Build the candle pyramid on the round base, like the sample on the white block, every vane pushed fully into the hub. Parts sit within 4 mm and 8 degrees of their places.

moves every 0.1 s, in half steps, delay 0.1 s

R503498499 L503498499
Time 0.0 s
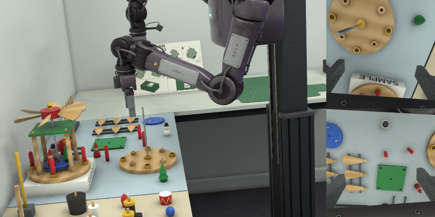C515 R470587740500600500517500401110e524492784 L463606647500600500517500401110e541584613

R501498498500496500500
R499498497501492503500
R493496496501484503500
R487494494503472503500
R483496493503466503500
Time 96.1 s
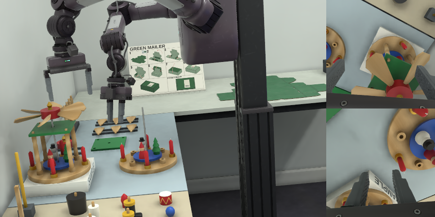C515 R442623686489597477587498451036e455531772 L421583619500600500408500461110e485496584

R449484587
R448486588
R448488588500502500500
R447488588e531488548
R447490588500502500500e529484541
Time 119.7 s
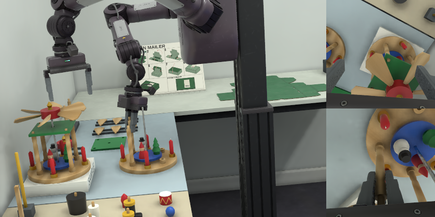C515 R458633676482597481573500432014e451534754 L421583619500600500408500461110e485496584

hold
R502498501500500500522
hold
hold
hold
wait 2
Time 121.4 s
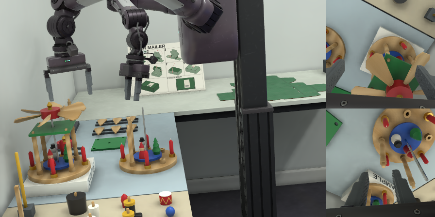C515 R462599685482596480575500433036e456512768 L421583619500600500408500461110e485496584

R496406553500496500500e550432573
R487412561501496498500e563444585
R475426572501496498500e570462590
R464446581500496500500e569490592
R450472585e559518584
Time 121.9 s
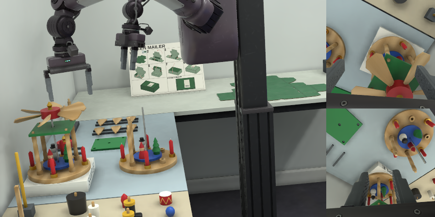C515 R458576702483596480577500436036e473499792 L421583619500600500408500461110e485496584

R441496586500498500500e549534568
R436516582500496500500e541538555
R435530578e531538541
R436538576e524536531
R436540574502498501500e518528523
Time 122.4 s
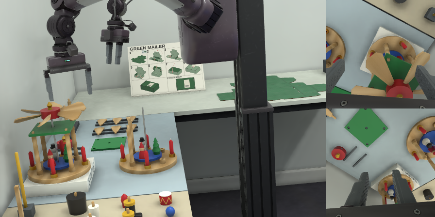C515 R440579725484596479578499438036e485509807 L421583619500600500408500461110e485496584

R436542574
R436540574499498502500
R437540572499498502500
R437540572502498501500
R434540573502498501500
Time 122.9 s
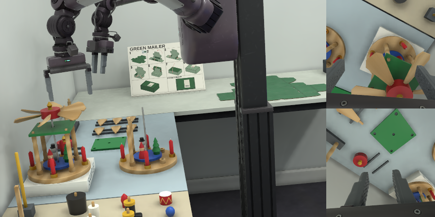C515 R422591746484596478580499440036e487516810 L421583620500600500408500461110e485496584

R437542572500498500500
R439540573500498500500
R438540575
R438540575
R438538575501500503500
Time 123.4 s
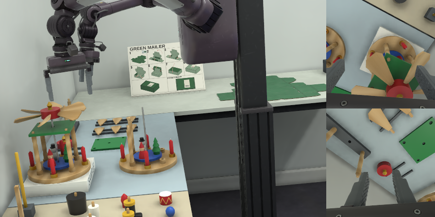C515 R404603767486596478581499441036e481519807 L421583620500600500408500461110e485496583

R439538573501498503500
R439540573
R443536566
R453532556502500501500
R468528534
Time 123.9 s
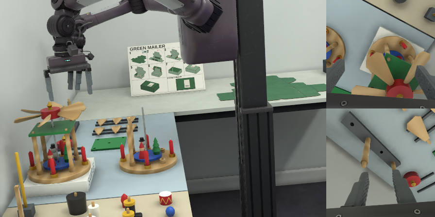C515 R386614787486596478581499442036e468525795 L421583620500600500408500461110e485496583

R486524510501500503500
R499516497
R503506497
hold
hold
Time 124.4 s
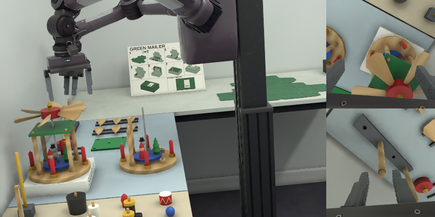C515 R383620790485596479582500442036e466528793 L421583620500600500408500461110e485496583

hold
R503498497
R503500497
R502512494
R501526490
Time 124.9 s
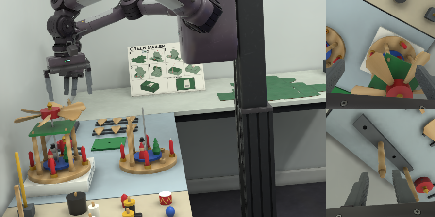C515 R383620790485597479582500442036e466529792 L421583620500600500408500461110e485496583

R498542487
R499554485e479532468
R498550487e481530469
R497538489e484530470
R500526494
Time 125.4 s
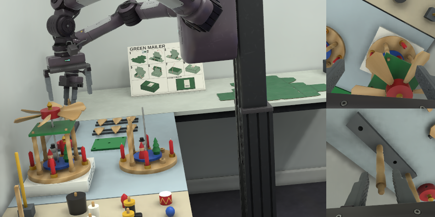C515 R381633787485597479582500442036e462536787 L421583620500600500408500461110e485496583

R500516494
R503508497
R505502497
hold
R504498499500500500464
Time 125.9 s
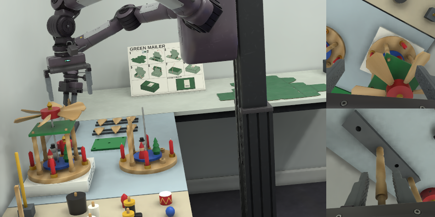C515 R381637786485597479582500442036e461538785 L421583620500600500408500461110e485496583

hold
hold
hold
hold
hold
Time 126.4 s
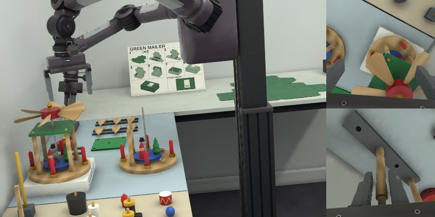C515 R380637786485597479582500442015e461538785 L421583620500600500408500461110e485496583

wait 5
R505496497
R508496496
hold
hold
hold
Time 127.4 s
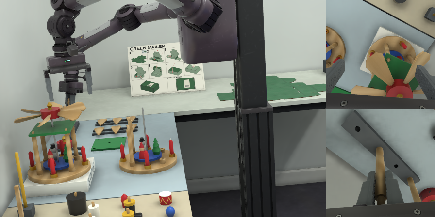C515 R381637786485597479582500442014e462538785 L421583620500600500408500461110e485496583

R505484497
R508468496500498500500
R515450492501490498500
R525440481501482496500
R546444460503478497500
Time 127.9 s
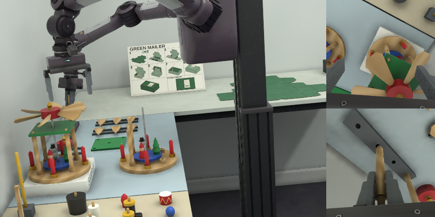C515 R382629784487597478585500447014e464531789 L421583620500600500408500461110e485496583

R566456444503478497500
R578470435501478496500
R583482430500480494500e527480528
R582490428499482496500e524484523
R582494428499482496500e518490516
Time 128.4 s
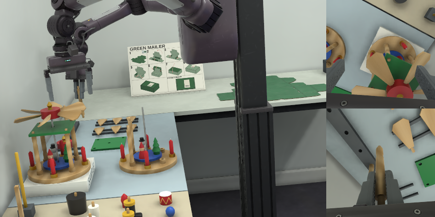C515 R401620768494597478594498465014e474523801 L421583620500600500408500461110e485496583

R581496430501482496500
R581500430501482498500
R582500428499482497500
R582498428499484496500
R580500429499484496500
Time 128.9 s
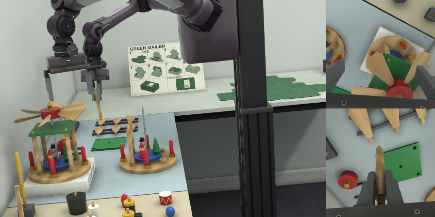C515 R423619748500598478598495481014e478522805 L421583620500600500408500461110e485496583

R580502429499482497500e487496487
R580504429501482498500
R580502429501482498500
R582504428499482496500
R580504427499484497500
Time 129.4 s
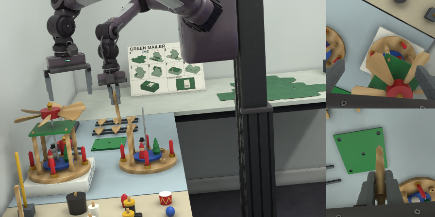C515 R445620728506598479600493498014e473523801 L421583619500600500408500461110e485496583

R578504428499484497500
R574504425498484499500e458506453
R573504423498484499500e454506441
R571504422498486499500e453508437
R568504419497488501500
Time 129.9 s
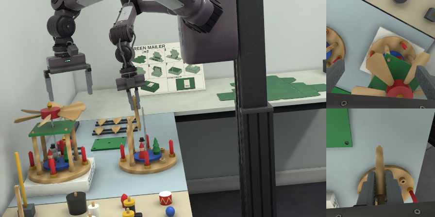C515 R466622706511597480599492513014e462525786 L421583619500600500408500461110e485496584

R565506416495488503500
R559506414494488504500
R553506414494490506500
R545506424493490508500e477514415
R536508440493488508500
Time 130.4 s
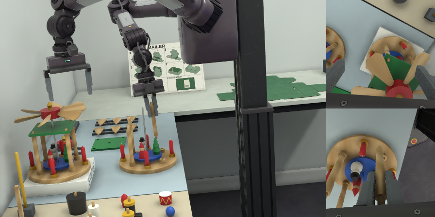C515 R482624683509597477597497524014e452531761 L421583619500600500408500461110e485496584

R521514469496492505500
R506520494
R501514504
hold
hold
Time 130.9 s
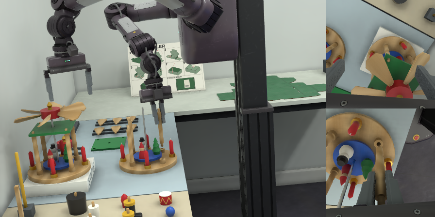C515 R486628677508597475596500529014e451534756 L421583619500600500408500461110e485496584

hold
hold
hold
hold
R499500504
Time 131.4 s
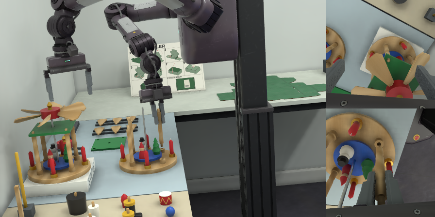C515 R486628676508597475596500529014e451534756 L421583619500600500408500461110e485496584

hold
hold
hold
R501504503
R503510503498500499500
R503514503
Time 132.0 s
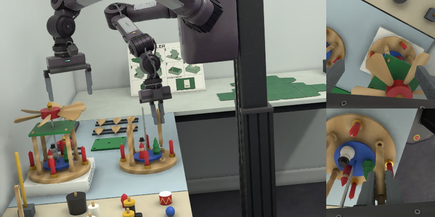C515 R485629677508597475596500529014e451535757 L421583619500600500408500461110e485496584

R503516503
R503518503
R501514503
R502508501
hold
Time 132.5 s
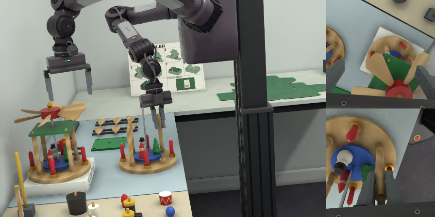C515 R485633677508596474596500529014e452537757 L421583619500600500408500461110e485496584

hold
R501498503
R501498503500500500522
hold
hold
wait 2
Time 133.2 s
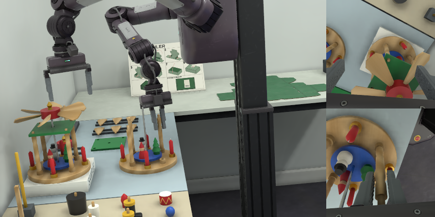C515 R485633677508596475596500529034e452537757 L421583619500600500408500461110e485496584

hold
R501498503
R501486504
R499474510
R494472525
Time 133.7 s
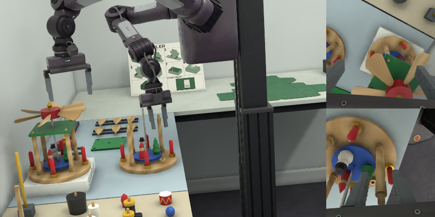C515 R485630678508596475596500529036e452536758 L421583619500600500408500461110e485496584

R487476542
R469478564500502500500e516464574
R451478581502504501500
R438478581502506501500
R427482577502506501500
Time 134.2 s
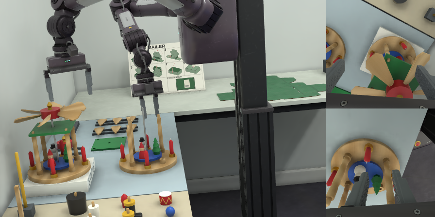C515 R474624695507597475597500526036e458527779 L421583619500600500408500461110e485496584

R420486571502508501500
R415486567500510500500
R414488565500510500500e535482547
R413488562502508501500e524484529
R413490562502508501500e519488521
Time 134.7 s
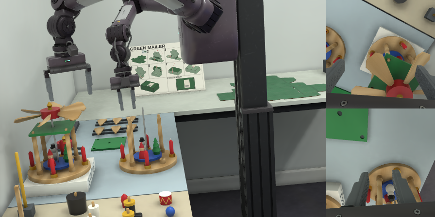C515 R450620714505597475598500518036e468522795 L421583619500600500408500461110e485496584

R413490562502510501500e514490515
R413490562501510503500e508494507
R415492563499508502500e504496506
R415492563500508500500e497496497
R413494562500508500500e489496488
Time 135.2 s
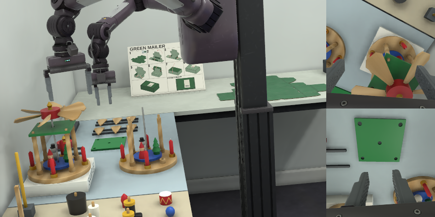C515 R425618732503597475600500510036e471520798 L421583620500600500408500461110e485496583

R413492560499508502500
R413492562501508503500
R415496563502508501500
R413494560500508500500
R413494560500510500500
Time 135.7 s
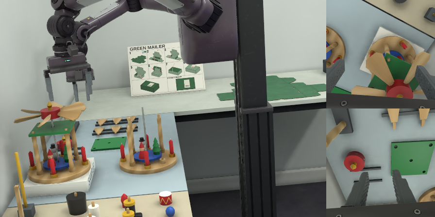C515 R400617749501597475600500502036e466520792 L421583620500600500408500461110e485496583

R416496559500512500500
R427496550499514502500
R446498537499514502500
R473508519
R496518501501504503500
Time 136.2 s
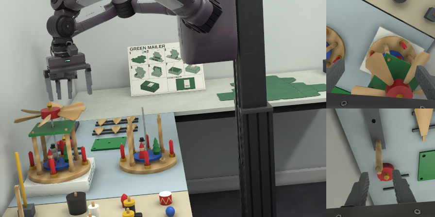C515 R382618761498596474600499492036e458525779 L421583619500600500408500461110e485496583

R503512497
hold
R504498499500500500500
hold
R503502499
R504514495
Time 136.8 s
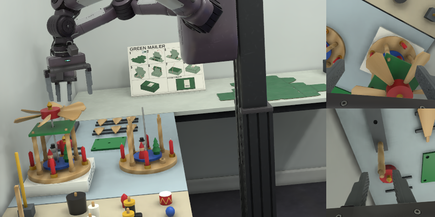C515 R382619760497597474600500491036e458526779 L421583619500600500408500461110e485496583

R505528491
R506544487
R505554485
R502550486
R502540488
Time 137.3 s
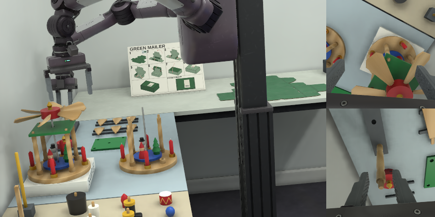C515 R382631757498597474600500491036e456534775 L421583619500600500408500461110e485496583

R504528493
R504518493
R505508497
hold
hold
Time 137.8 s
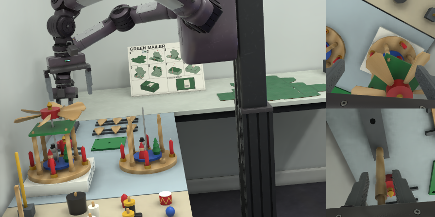C515 R382637756498597474600500491036e456537773 L421583619500600500408500461110e485496583

R504498499500500500464
hold
hold
hold
hold
hold
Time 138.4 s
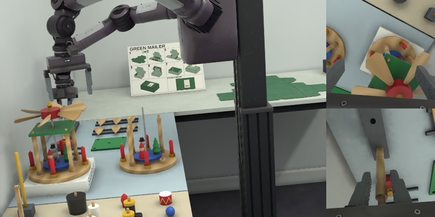C515 R382637755498597474600500491015e455537773 L421583619500600500408500461110e485496583

hold
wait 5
R506498500
hold
R506498500
hold
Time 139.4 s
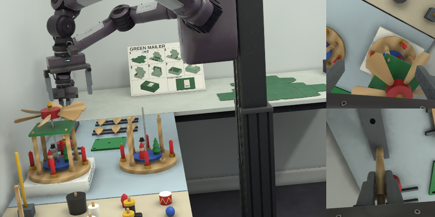C515 R382637755498597474600500491014e456537773 L421583619500600500408500461110e485496583

hold
R506484500e499488497
R509470499
R520460490502496501500
R538458474503494499500
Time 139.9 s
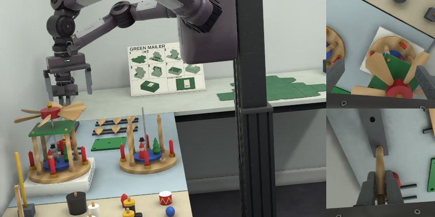C515 R384632754497597475600501492014e457532777 L421583619500600500408500461110e485496583

R555456459504494499500
R568456444504492501500
R576456438502492501500
R577460437502494501500
R577462437502494501500e515476518
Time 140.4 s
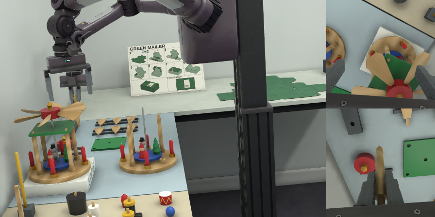C515 R402620740498597478600502498014e464523790 L421583619500600500408500461110e485496583

R579464437503494499500e510476509
R579466437503494499500e505484504
R580468435503492499500e502484501
R581470438501492498500
R581470438501490498500
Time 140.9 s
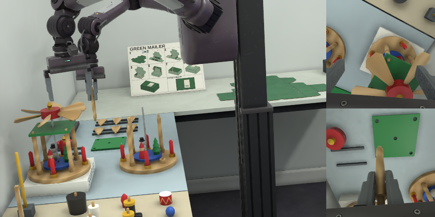C515 R424611722499598480600502505014e467517792 L421583619500600500408500461110e485496583

R580472440501490498500
R583474438501490498500
R583476438501488498500e481486467
R583478436501486498500e479482462
R583480436501486498500
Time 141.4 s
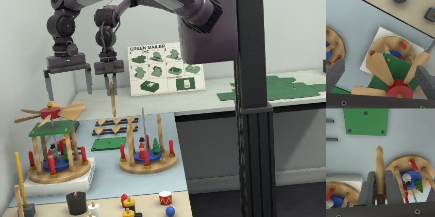C515 R446604704502598481599501516014e463514786 L421583619500600500408500461110e485496584

R583482436501486498500
R580486433501486498500
R579490431499486497500
R574494425499486497500
R569498421499486497500e474500410
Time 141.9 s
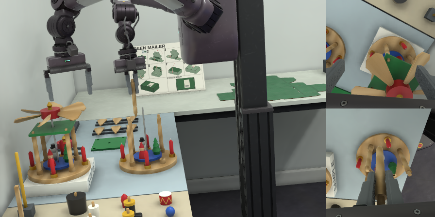C515 R468601685507598482596499529014e455513767 L421583619500600500408500461110e485496584

R562504417496488499500e482500406
R557512415496488499500
R551522413496486499500
R542534415494484498500
R534552427494484500500
